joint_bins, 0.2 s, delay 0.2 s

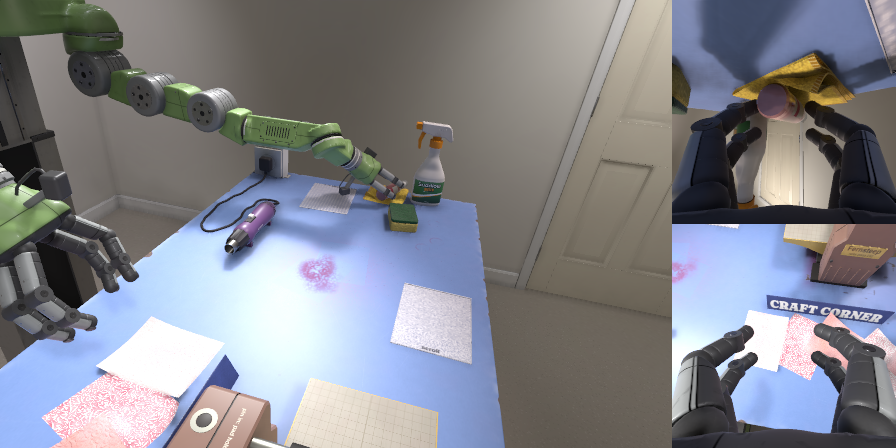R joints 34 25 69 41 76 -136 110, 622 -440 148, 57 10 -82, 18 -98 0, 67, tips 18 -41 147, 18 41 147, -18 41 147, -18 -41 147. L joints -3 78 -6 19 116 66 133, 873 302 40, 59 56 -58, -69 72 0, 47, tips 18 31 147, 18 -33 147, -18 -35 147, -18 36 147. Torso joints 583. Camera 960 -719 465, -19 85 -48, 96 26 7

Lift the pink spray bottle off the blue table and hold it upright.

128 128 128 128 128 128 128 135 128 128 128 128 128 128 128 128 128 128 128 128 128 129 127 128 128 128 128 38 128 122 128 128 132 128 128 128 128 128 128 128 128
